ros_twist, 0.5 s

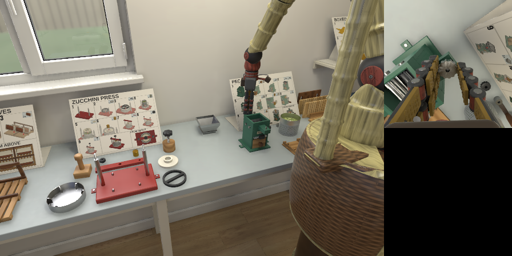R 597 113 165, 1 0 -100, 88 -47 1, 27. Base. Camera -458 631 690, 86 -18 -48, -22 -98 -4

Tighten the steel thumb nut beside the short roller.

twist: {linear: {x: -0.001, y: -0.001, z: 0.000}, angular: {x: 0.02, y: 0.00, z: -1.93}}
gripper: {position: 0.016}
cmd_vel: {linear: {x: 0.000, y: 0.000}, angular: {z: 0.000}}
